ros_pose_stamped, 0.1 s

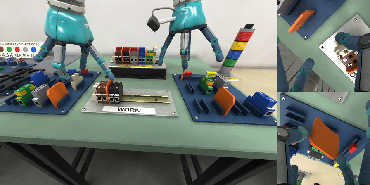R 467 -86 110, -7 -23 -97, 95 -32 0, 51, tips 0 -31 123, 76 0 122, 0 34 123, -76 0 122. L 385 205 97, -2 24 -97, 100 6 -1, 49, tips 0 31 123, 92 0 113, 0 -31 123, -93 0 112. Base. Head 7 36. Camera 164 11 207, 80 10 -59, 13 -99 0
right_pose: {position: {x: 0.4665, y: -0.0862, z: 0.1103}, orientation: {x: 0.807, y: 0.579, z: -0.098, w: 0.071}}
right_gripper: {position: 0.0514}
right_thumb: {thumb_x: 0.0000, thumb_y: -0.0307, thumb_z: 0.1225}
right_index: {index_x: 0.0762, index_y: 0.0000, index_z: 0.1217}
right_middle: {middle_x: 0.0000, middle_y: 0.0341, middle_z: 0.1226}
right_ring: {ring_x: -0.0762, ring_y: 0.0000, ring_z: 0.1217}
left_pose: {position: {x: 0.3855, y: 0.2051, z: 0.0968}, orientation: {x: -0.679, y: -0.724, z: -0.081, w: 0.091}}
left_gripper: {position: 0.0489}
left_thumb: {thumb_x: 0.0000, thumb_y: 0.0313, thumb_z: 0.1230}
left_index: {index_x: 0.0916, index_y: 0.0000, index_z: 0.1125}
left_middle: {middle_x: 0.0000, middle_y: -0.0310, middle_z: 0.1230}
left_ring: {ring_x: -0.0927, ring_y: 0.0000, ring_z: 0.1116}
base: {forward: 0.0000, left: 0.0000, turn_left: 0.000}
head: {pan: 0.130, tilt: 0.628}

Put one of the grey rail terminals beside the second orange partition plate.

right_pose: {position: {x: 0.4614, y: -0.0671, z: 0.1079}, orientation: {x: 0.885, y: 0.451, z: -0.105, w: 0.052}}
right_gripper: {position: 0.0367}
right_thumb: {thumb_x: 0.0000, thumb_y: -0.0048, thumb_z: 0.1106}
right_index: {index_x: 0.0761, index_y: 0.0000, index_z: 0.1217}
right_middle: {middle_x: 0.0000, middle_y: -0.0034, middle_z: 0.1042}
right_ring: {ring_x: -0.0761, ring_y: 0.0000, ring_z: 0.1218}
left_pose: {position: {x: 0.3762, y: 0.2497, z: 0.0963}, orientation: {x: -0.679, y: -0.724, z: -0.081, w: 0.091}}
left_gripper: {position: 0.0494}
left_thumb: {thumb_x: 0.0000, thumb_y: 0.0311, thumb_z: 0.1230}
left_index: {index_x: 0.0961, index_y: 0.0000, index_z: 0.1085}
left_middle: {middle_x: 0.0000, middle_y: -0.0309, middle_z: 0.1232}
left_ring: {ring_x: -0.0957, ring_y: 0.0000, ring_z: 0.1092}
base: {forward: 0.0002, left: 0.0000, turn_left: 0.000}
